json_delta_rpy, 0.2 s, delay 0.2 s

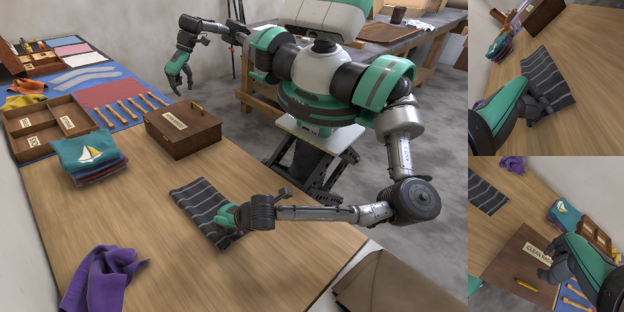R 331 -375 218, -20 1 -98, 98 -3 -20, 20, tips 15 23 124, 15 71 125, 7 44 74, -10 40 66, -21 39 60. L 505 104 13, 0 0 -100, 1 100 0, 0, tips 11 -61 114, 21 -28 112, 6 -48 69, -10 -40 59, -21 -40 53. Base. Camera 798 430 641, -52 -58 -63, -75 66 0

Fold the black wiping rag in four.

{"left": {"position": {"x": 0.5, "y": -8.9, "z": 19.1}, "thumb": {"thumb_x": -4.4, "thumb_y": 22.5, "thumb_z": 6.4}, "index": {"index_x": -2.3, "index_y": -21.2, "index_z": 7.8}, "middle": {"middle_x": -0.1, "middle_y": 1.7, "middle_z": 2.3}, "ring": {"ring_x": 0.0, "ring_y": 0.0, "ring_z": 3.7}, "little": {"little_x": 0.0, "little_y": 1.0, "little_z": 3.8}}}
